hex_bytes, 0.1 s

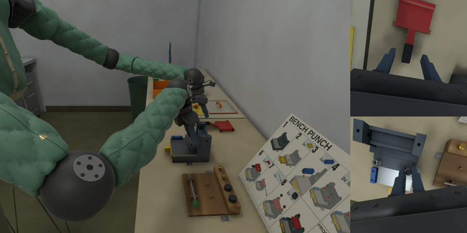R 81 446 820, 30 94 17, 50 0 -87, 15. L 177 480 1133, 37 93 3, 8 0 -100, 57. Base. Camera 1349, 1 41 91, 100 -3 0

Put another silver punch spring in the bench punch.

7E87ED85A800800800E2D8008008008008008007BB800800800
